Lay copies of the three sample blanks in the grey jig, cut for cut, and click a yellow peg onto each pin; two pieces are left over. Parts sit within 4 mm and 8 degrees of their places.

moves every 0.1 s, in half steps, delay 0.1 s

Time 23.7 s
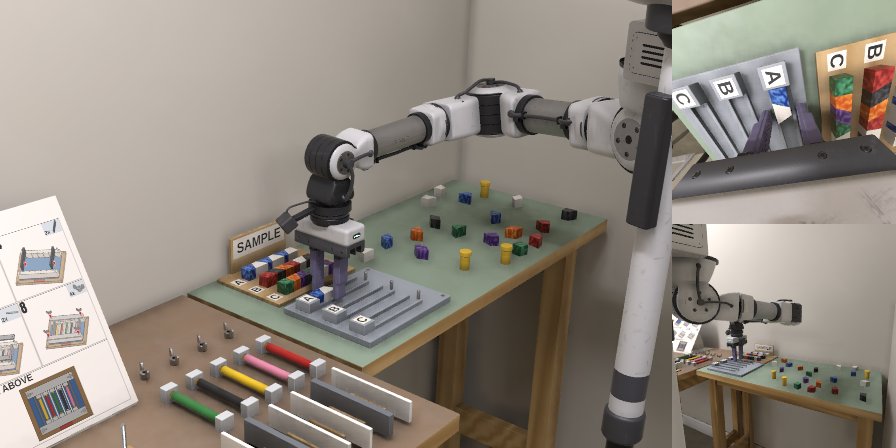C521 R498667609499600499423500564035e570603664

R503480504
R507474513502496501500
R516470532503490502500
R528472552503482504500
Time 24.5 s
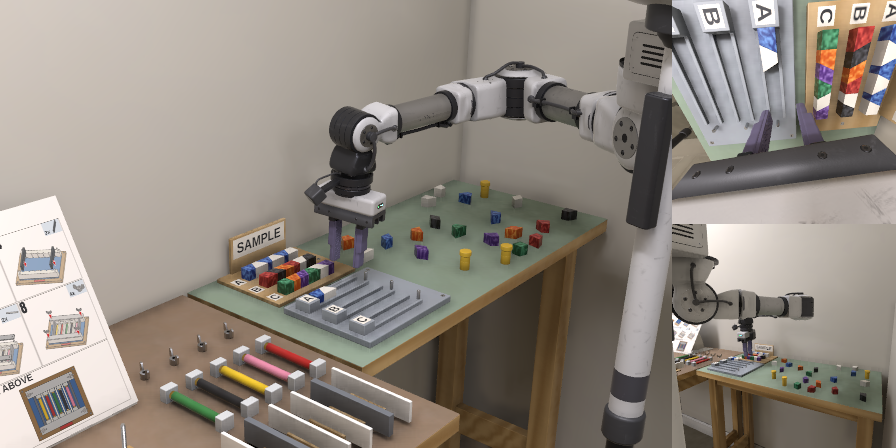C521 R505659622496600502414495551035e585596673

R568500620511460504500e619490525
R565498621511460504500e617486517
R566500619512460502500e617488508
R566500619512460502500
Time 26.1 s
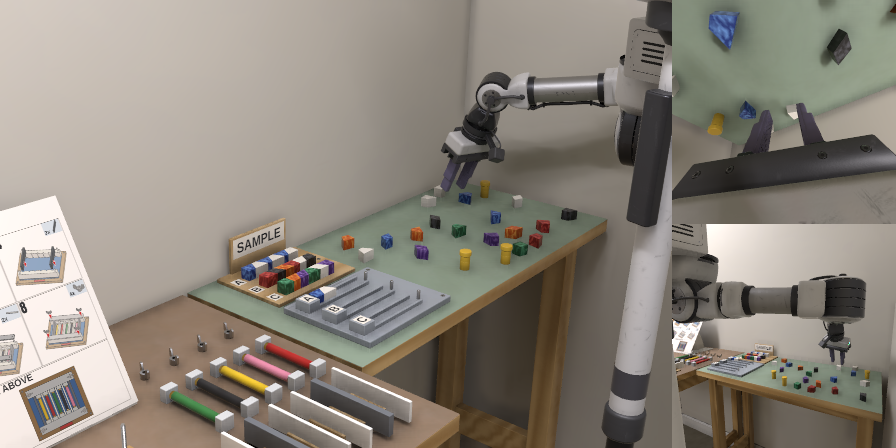C521 R562660726472593525423494437035e659593669

R528510552510484499500
R516506529505492498500
R507504513503496499500
R503502504
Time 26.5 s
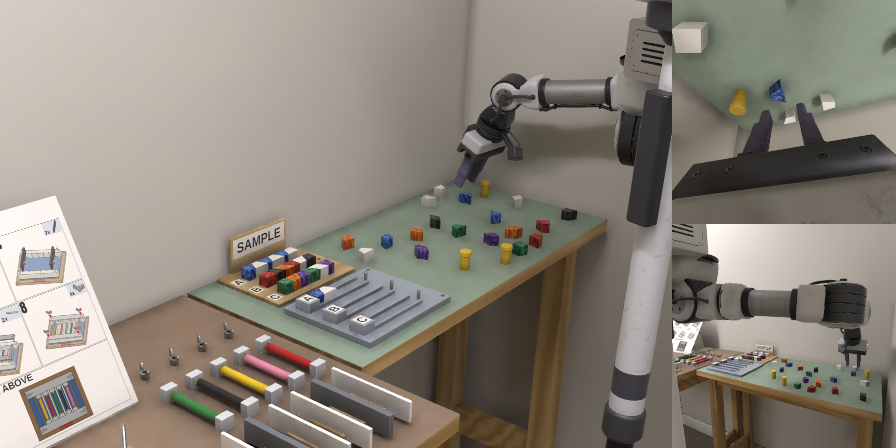C521 R569662738469591528432499427035e660595669

hold
R500502500
hold
hold
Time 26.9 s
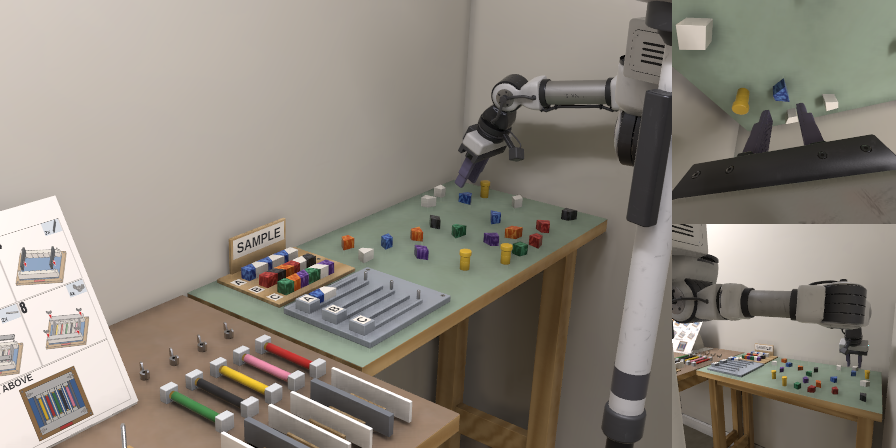C521 R570662739469591528432500426035e660595669

hold
R500510500
R499520502
R497532501500502500500
R499534502500502500479
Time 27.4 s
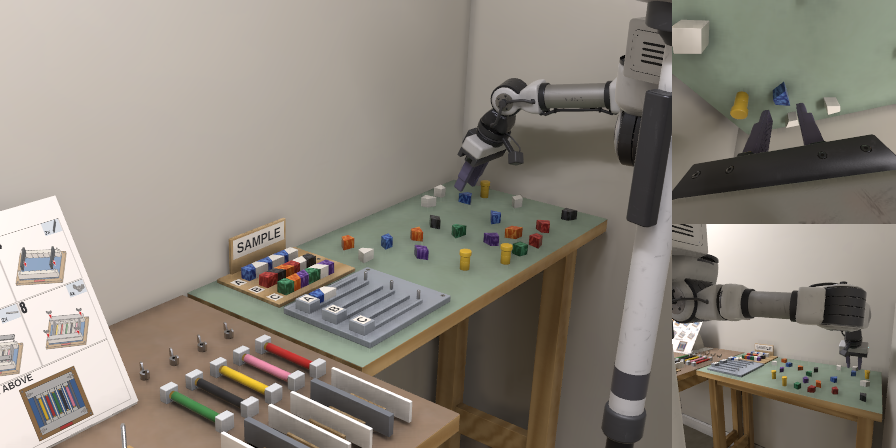C521 R569665739469591528432500426035e659596669

R500524500
R500512500
hold
hold
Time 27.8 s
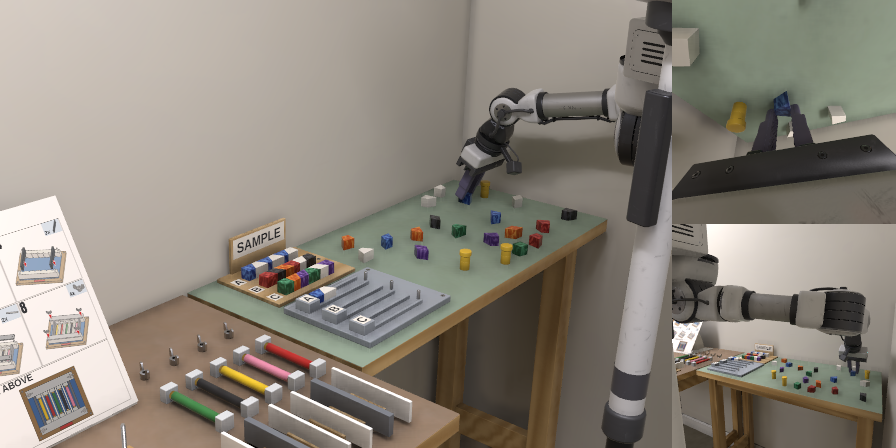C521 R569669739469591529432500427019e659599669

hold
R500502500500500500494
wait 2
R500494500
R500484500
R497470496500502500500
R495462488500504500500
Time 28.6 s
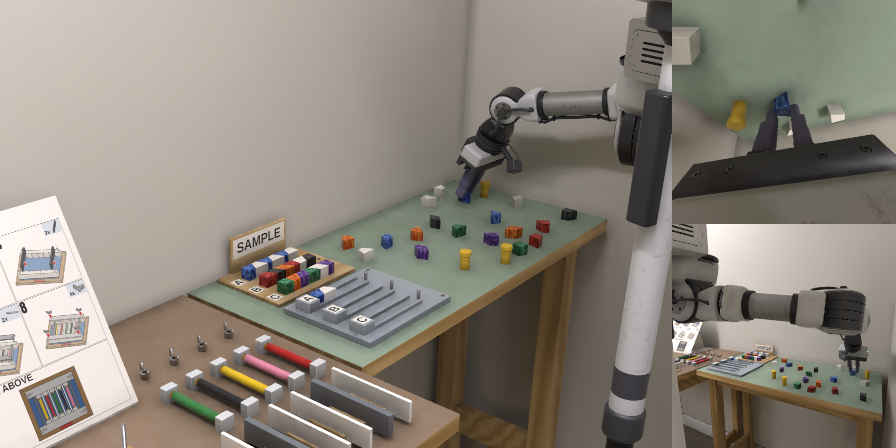C521 R569668739469591529432500427019e659598669

R484458471497510498500
R473462450495516497500
R458472424493524496500
R448484405491532495500
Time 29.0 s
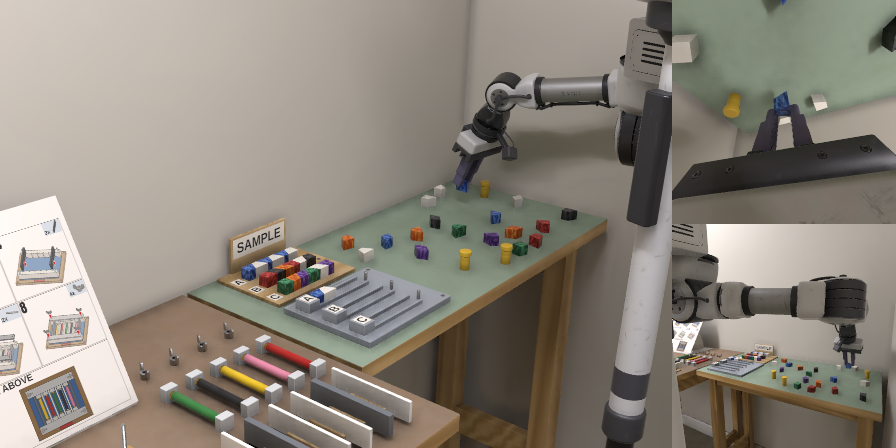C521 R566660733472592529427499432019e659592669

R441494392490538494500
R440498386490540494500e444484522
R438500385492540493500e434492525
R438500385494540494500e422494525
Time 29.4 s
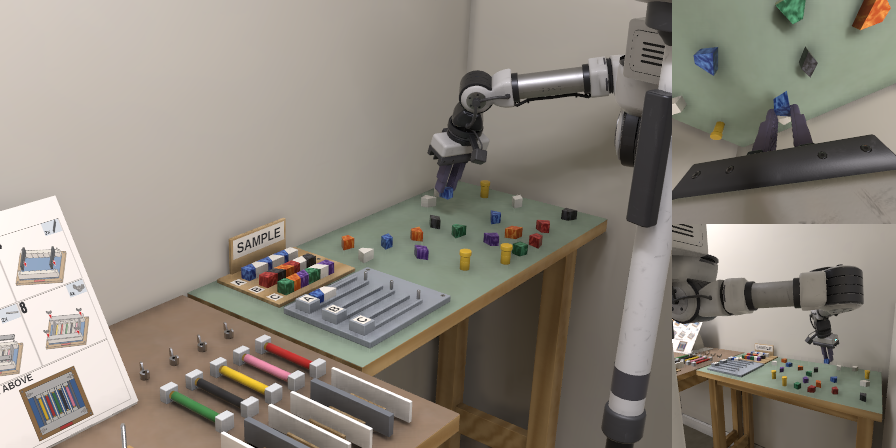C521 R554658711483594529412499453019e651586673

R438500385494542494500e408496524
R438502385497542494500
R438500385497540494500
R438500385498540495500
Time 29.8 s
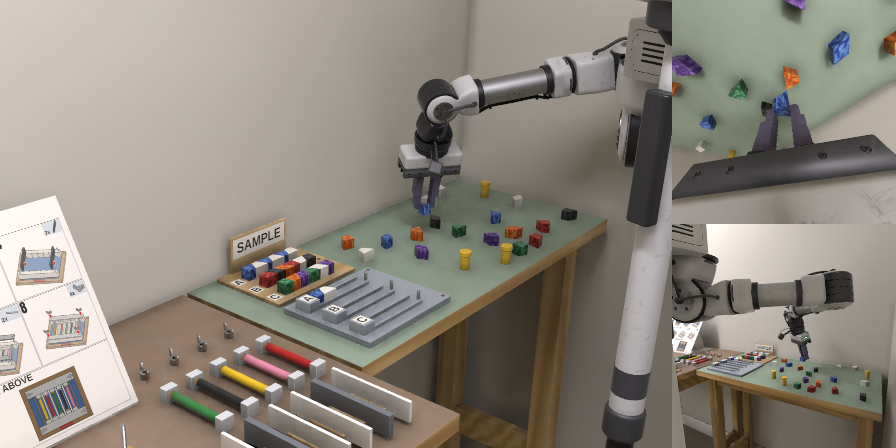C521 R541658687496596528402502481019e632586678

R438500385501542494500
R436500384501542494500
R436500384503540495500e370516482
R438500385504540493500e370512471
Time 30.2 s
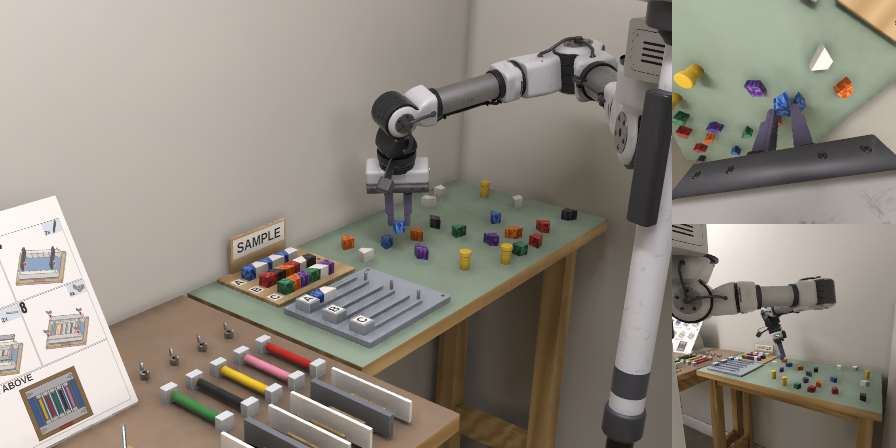C521 R528658662510596528401507511019e606586678

R439500384506540494500e364488456
R438500385507540495500e365468443
R439502388510540494500e368466429
R441506392508538493500e385492427
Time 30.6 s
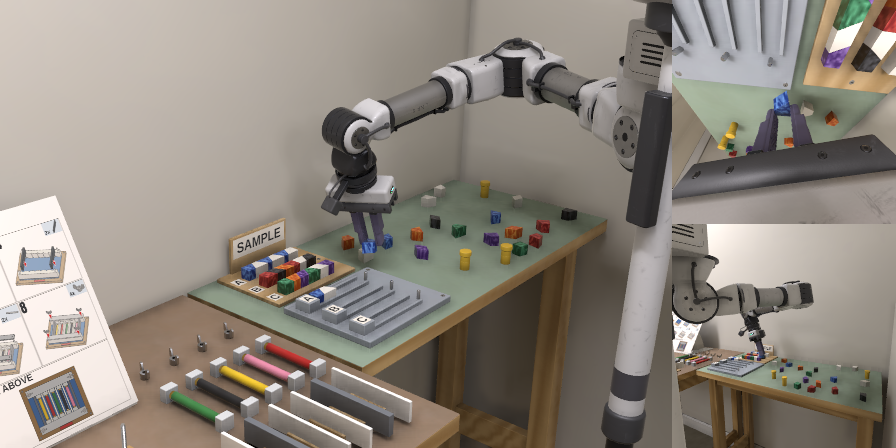C521 R515657638522594527409510539019e577585669

R450506405507532495500e402488425
R460506425506526497500e428486437
R474506449505518498500
R484506471503510499500
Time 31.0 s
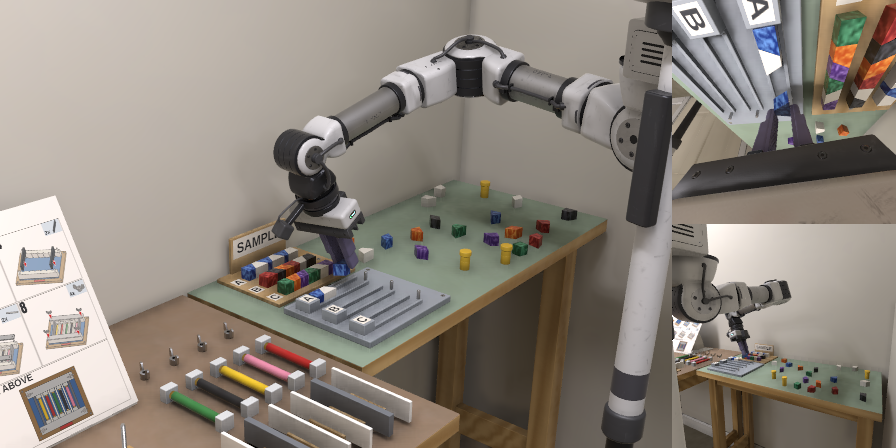C521 R505659618533591526421511561019e556582654

R492504489
R497502496
hold
hold
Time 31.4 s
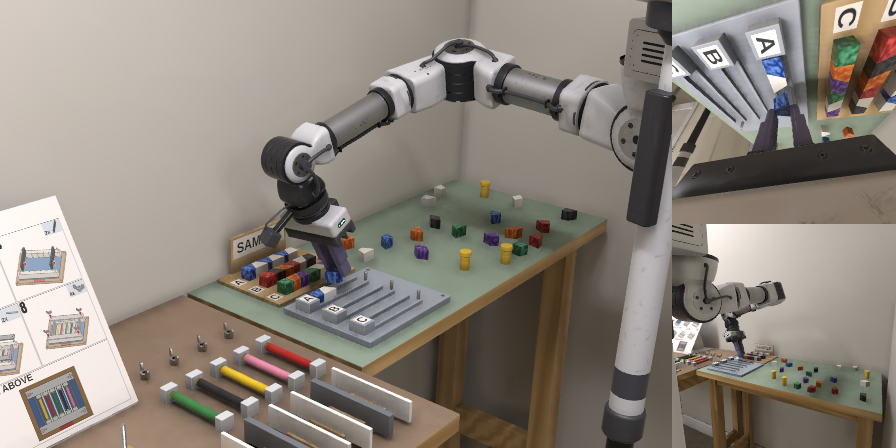C521 R503660614535590526424511564019e552583650

hold
R500508500500498500500
R500514500501494498500
R500520500499494497500
R499520502499496497500
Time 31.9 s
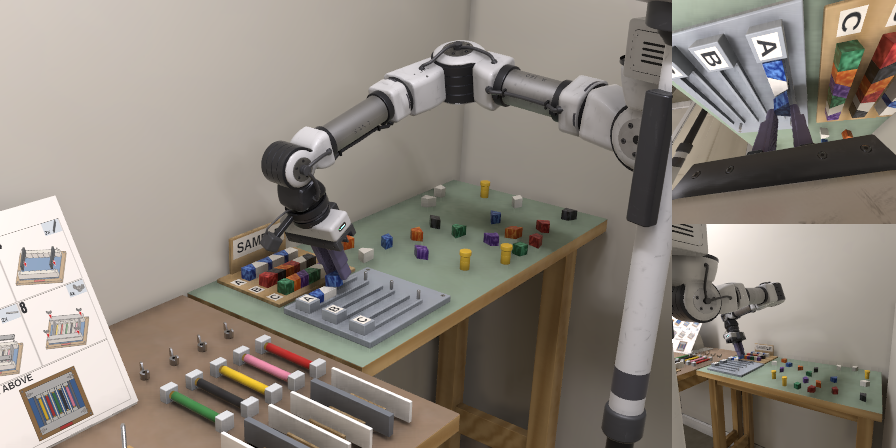C521 R503662614535590527423511562019e552583650

R499516502
R497510501
R495506502
R493504501502500501500
